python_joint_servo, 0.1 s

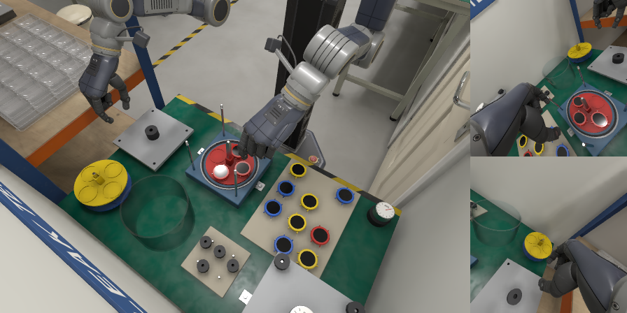R joints -3 22 9 89 5 -74 -5, 562 -204 172, 0 9 -100, 100 0 0, 22, tips 15 21 124, 15 72 126, 7 44 74, -10 40 66, -21 39 59. L joints 0 7 -1 108 14 -78 -11, 468 139 183, 1 -10 -99, -96 27 -3, 36, tips 15 -12 124, 15 -82 126, 6 -44 74, -10 -40 66, -22 -39 59. Torso joints 719. Base. Camera 783 304 691, -44 -32 -84, -56 83 -2
right.servo_j([-0.044, 0.384, 0.156, 1.551, 0.090, -1.293, -0.082])
right.gripper.move(0.022)
right.move_thumb(0.015, 0.021, 0.124)
right.move_index(0.015, 0.072, 0.126)
right.move_middle(0.007, 0.044, 0.074)
right.move_ring(-0.010, 0.040, 0.066)
right.move_little(-0.021, 0.039, 0.059)
left.servo_j([-0.005, 0.120, -0.013, 1.888, 0.243, -1.362, -0.199])
left.gripper.move(0.036)
left.move_thumb(0.015, -0.012, 0.124)
left.move_index(0.015, -0.082, 0.126)
left.move_middle(0.006, -0.044, 0.074)
left.move_ring(-0.010, -0.040, 0.066)
left.move_little(-0.022, -0.039, 0.059)
torso.move(0.719)
base.move(0.000, 0.000, 0.000)

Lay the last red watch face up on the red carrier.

right.servo_j([-0.044, 0.383, 0.156, 1.552, 0.090, -1.293, -0.082])
right.move_thumb(0.015, 0.022, 0.124)
right.move_index(0.016, 0.073, 0.125)
right.move_little(-0.021, 0.040, 0.059)
left.servo_j([0.060, 0.102, 0.021, 1.872, 0.277, -1.316, -0.450])
left.move_little(-0.021, -0.039, 0.059)
